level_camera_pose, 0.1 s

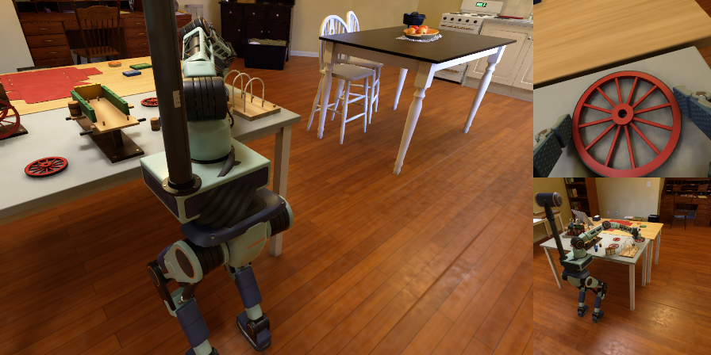R -294 486 1612, -48 67 57, 76 0 65, 128. Base. Camera 1320, 2 54 84, 100 -3 0
R426621653452567557576500565128 B500500500

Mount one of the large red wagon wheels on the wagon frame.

R426617653452567557576500565117
